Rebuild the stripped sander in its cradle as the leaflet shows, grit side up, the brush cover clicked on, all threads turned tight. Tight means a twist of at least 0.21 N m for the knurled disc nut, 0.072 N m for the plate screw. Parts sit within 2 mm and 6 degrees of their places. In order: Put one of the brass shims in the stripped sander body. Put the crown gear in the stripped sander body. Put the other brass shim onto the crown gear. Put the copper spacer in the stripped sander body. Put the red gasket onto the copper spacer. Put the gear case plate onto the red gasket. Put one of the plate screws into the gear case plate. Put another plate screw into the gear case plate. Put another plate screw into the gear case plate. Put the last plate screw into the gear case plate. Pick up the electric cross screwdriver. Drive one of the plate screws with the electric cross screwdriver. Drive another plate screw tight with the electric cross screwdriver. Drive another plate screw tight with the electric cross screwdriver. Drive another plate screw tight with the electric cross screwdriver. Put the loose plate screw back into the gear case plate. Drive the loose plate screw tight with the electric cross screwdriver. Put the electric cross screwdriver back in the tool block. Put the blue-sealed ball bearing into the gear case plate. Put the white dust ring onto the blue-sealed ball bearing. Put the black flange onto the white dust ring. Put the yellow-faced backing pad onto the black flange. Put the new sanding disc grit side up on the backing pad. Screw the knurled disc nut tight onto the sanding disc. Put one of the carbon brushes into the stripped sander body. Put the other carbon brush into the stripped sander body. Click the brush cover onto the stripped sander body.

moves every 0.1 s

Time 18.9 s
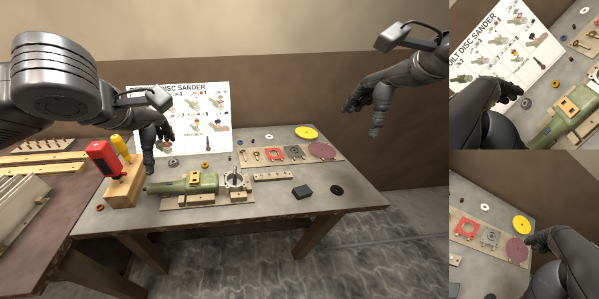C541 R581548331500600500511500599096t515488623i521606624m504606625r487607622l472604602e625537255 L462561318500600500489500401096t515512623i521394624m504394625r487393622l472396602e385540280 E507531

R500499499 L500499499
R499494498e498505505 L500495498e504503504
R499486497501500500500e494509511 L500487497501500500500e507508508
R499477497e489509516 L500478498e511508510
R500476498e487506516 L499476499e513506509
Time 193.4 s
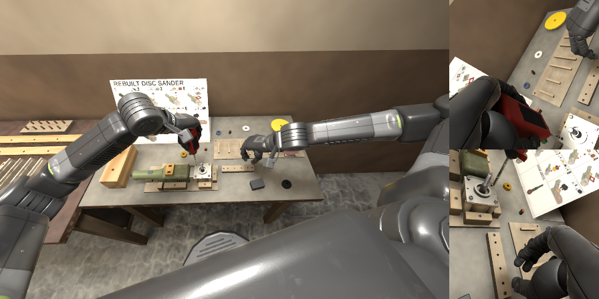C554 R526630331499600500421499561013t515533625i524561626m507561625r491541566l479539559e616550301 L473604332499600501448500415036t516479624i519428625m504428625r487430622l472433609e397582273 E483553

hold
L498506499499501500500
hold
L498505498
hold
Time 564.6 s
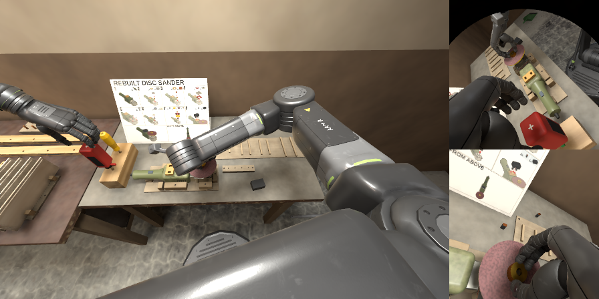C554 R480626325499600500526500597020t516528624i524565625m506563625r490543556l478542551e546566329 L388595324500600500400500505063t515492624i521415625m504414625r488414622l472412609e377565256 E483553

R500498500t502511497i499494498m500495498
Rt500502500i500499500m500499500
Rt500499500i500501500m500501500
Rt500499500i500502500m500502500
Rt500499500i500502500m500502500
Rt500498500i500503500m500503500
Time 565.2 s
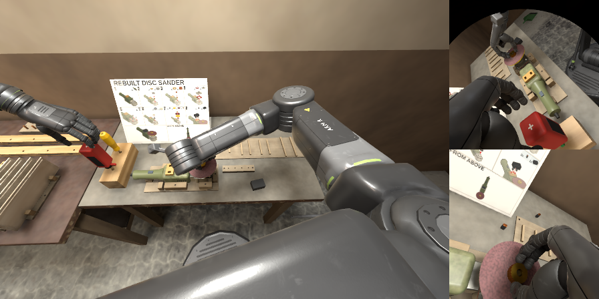C554 R480626325500600500526500597025t515526624i524567625m507565625r490543556l478542551e546566329 L388595324500600500400500505063t515492624i521415625m504414625r488414622l472412609e377565256 E483553

Rt500498500
hold
Rm500503500r500498502l500499502
Ri500501500r500499504l501498503
R501500499500492500500r500497504l501498506e503491502
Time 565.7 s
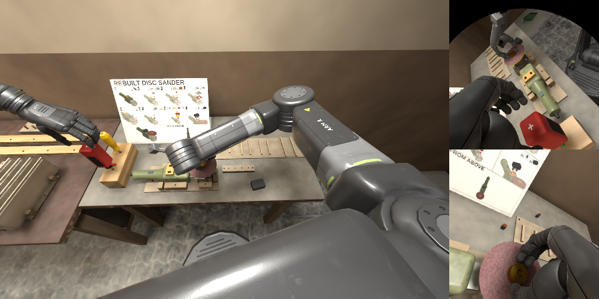C554 R480626325500600499525501597031t515524624i524570625m507570625r490542559l478540554e546566329 L388595324500600500400500505063t515492624i521415625m504414625r488414622l472412609e378565256 E483553

R501500499500473500500r500499505l500499504
R501499500500454500500r500500504e534474505
R502499499500444501500r500500504l500500502
R502498499500442501500r500500502e550474500
R501499499500442501500r500500502
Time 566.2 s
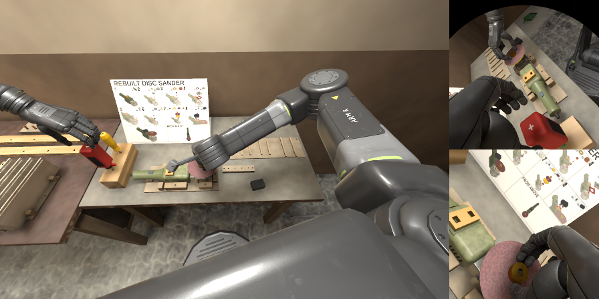C554 R480627325501600499451501587031t515524624i524570625m507570625r490540564l478540558e561556330 L388596324500600500400500505063t515492624i521415625m504414625r488414622l472412609e377565256 E483553

R500499499500442501500r500500502l501500501e540474495
R500499498500442501500
R501499499500447501500e515463497
R501498500500462501500l500500501
R500498500500477501500
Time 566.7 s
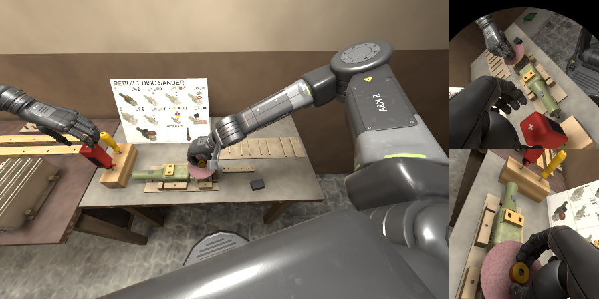C554 R480627325501600500404501527031t515524624i524570625m507570625r490540566l479539559e572542329 L388596324500600500400500505063t515492624i521415625m504414625r488414622l472412609e377565256 E483553

R500498499499484501500
R501499499499486501500
R501499500500486501500
R501499499500486500500
R500499501501487500500e483480499
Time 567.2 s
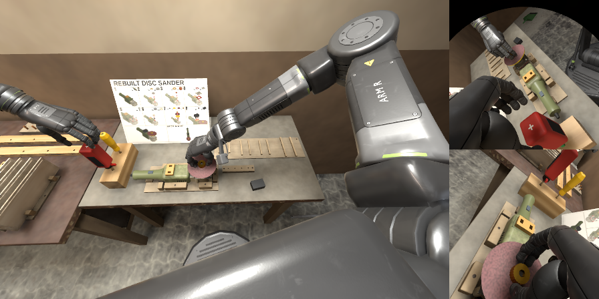C554 R480627324500600500400500503031t515524624i524570625m507570625r490540566l479539560e566532328 L388596324500600500400500505063t515492624i521415625m504414625r488414622l472412609e377565256 E483553

R500498501501486500500e503508501
R501500499500482500500e522534503
R503500498499478500500e525547503
R503499498499476500500e518547501
R502498499500476500500e510542500
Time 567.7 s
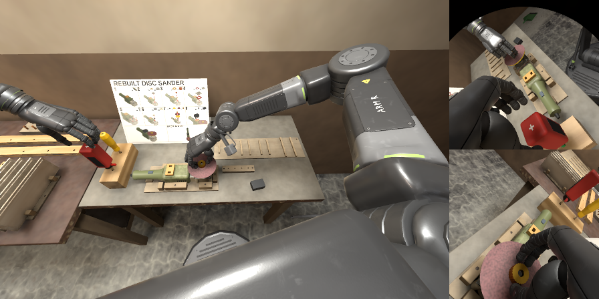C554 R480627325500600500404500472031t515524624i524570625m507570625r490540566l479539560e572544329 L388595324500600500400500505063t515492624i521415625m504414625r488414622l472412609e377565256 E483553

R500499499500473501500e504542499
R500499499500462501500e491542500
R501499499500451500500
R501499499500444500500
R500499499500442500500e451509504
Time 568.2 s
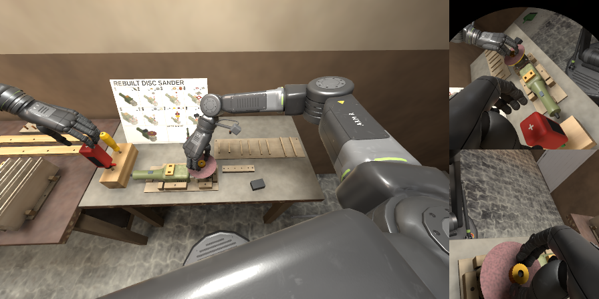C554 R480626325500600499445499416031t515524624i524570625m507570625r490540566l479539560e565560329 L388595324500600500400500505063t515492624i521415625m504414625r488414622l472412609e377565256 E483553

R500500499500442500500
R500499499501448500500
R501499499501466500500
hold
hold
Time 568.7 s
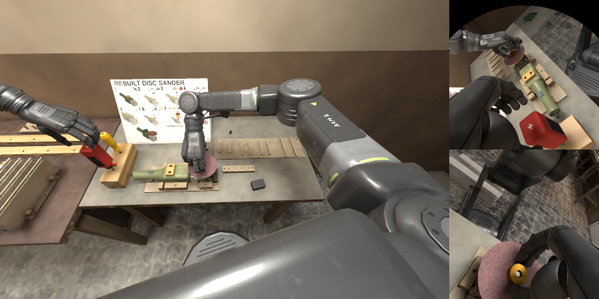C554 R480626324499600499500499400031t515523624i524570625m507570625r490540566l479539560e549562330 L389596324500600500400500505063t515492624i521415625m504414625r488414622l472412609e378565256 E483553

hold
hold
hold
Rt500503500i500496500m500496500
Rt500504500i500495500m500495500
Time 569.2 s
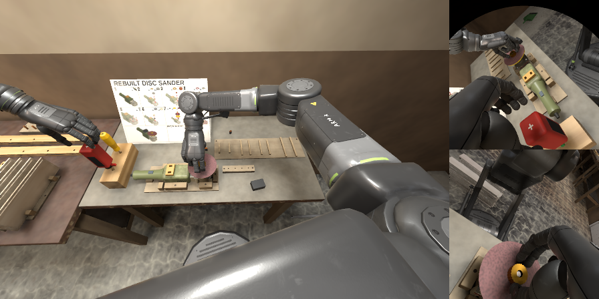C554 R480627324500600500500500400030t515524624i524569625m507569625r490540566l479539560e548562330 L388596324500600500400500505063t515492624i521415625m504414625r488414622l472412609e378565256 E483553

R501499500t500504500i500495500m500495500
Rt500499500i500495500m500495500e497496501
Ri499500500m500495500
Rt501506499i499498499m500498499r500500499l500500499
Rt501514497i499494498m499495497r500500497l500500498
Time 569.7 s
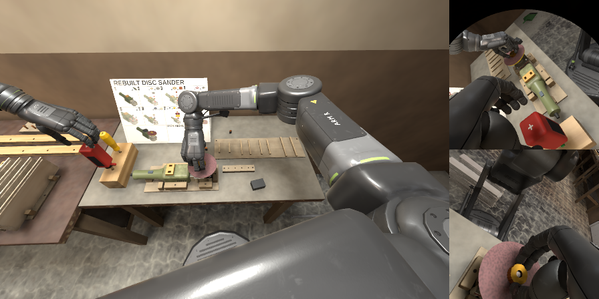C554 R480626325500600500500500400024t515525624i524565625m507564626r490540566l479539560e548560330 L388595324500600500400500505063t515492624i521415625m504414625r488414622l472412609e377564256 E483553

Rt501517496i499492498m499494497l501500497
Rt501513497i499493498r500500497
Rt501513497i499492498m500494498r500500497l501501498
R502499499500506500500r500500497l500500498
R502500499500525500500m500494498r500500497l500500498
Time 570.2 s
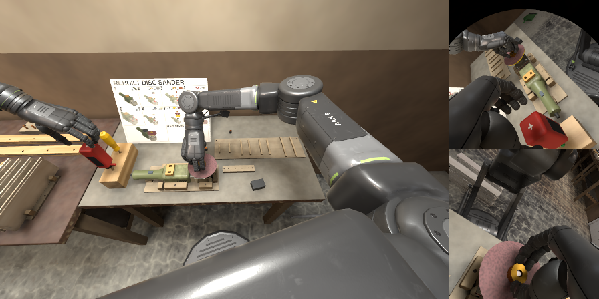C554 R480626325500600500495500400021t514527624i524565625m506563625r490540561l479540555e548560330 L388595324500600500400500505063t515492624i521415625m504414625r488414622l472412609e378565256 E483553

R502500499500544500500t501514496i499492498r500500497l500500498
R502499500500555500500t502515496i498492498m500494498l500501498e550498498
R501499500500557500500t504517495i498491497m500493497r500501497l500501498
R501500500500557500500t505519495i498490497m500492497l500501498e544487495
R501500499500554501500l500501498e537481495
